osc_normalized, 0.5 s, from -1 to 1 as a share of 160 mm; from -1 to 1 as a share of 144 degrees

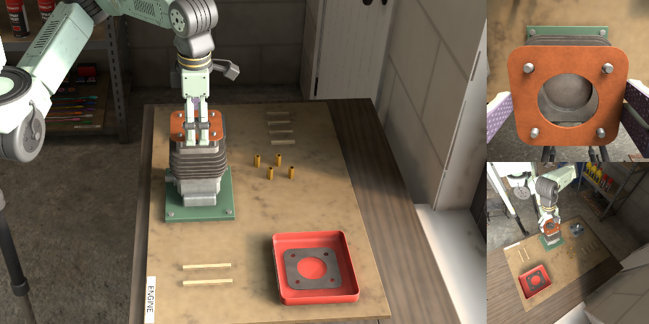R 591 39 208, 0 -1 -100, 0 -100 1, 106. Base. Camera 593 -1036 1005, 7 76 -64, 100 -7 2

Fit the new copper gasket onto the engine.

[0.000, 0.001, -0.072, 0.000, 0.000, 0.000, -0.66, 0.000, 0.000, 0.000]
